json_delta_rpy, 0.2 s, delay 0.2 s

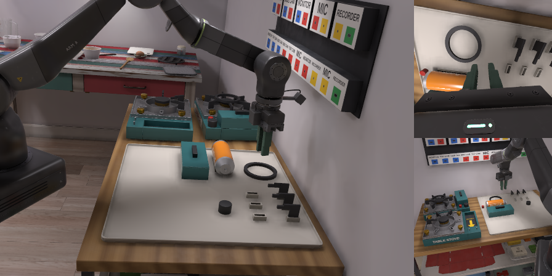R 444 -568 106, 2 -3 -100, -72 -69 1, 20. Base. Camera -517 -817 532, 85 37 -39, 43 -90 10

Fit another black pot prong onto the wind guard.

{"arm": {"position": {"x": -15.3, "y": -26.9, "z": -8.6}, "rotation": {"roll": -0.1, "pitch": 0.0, "yaw": -4.1}}}
